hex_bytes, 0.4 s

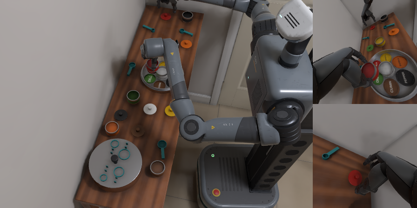R 60 1145 1404, -1 100 1, -86 -1 52, 50, tips 17 1 124, 28 91 125, 6 44 75, -13 40 67. L -20 1088 962, 0 100 -2, 23 -2 -97, 34, tips 17 -12 124, 27 -79 125, 6 -45 63, -14 -42 57. Base. Camera 1209, 0 83 56, 100 0 0

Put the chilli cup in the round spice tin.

8008008008008008007AE8008008008008008008008008008008008008A159B92D80F7ED805CD9800800800800800800800800800800800800800800800
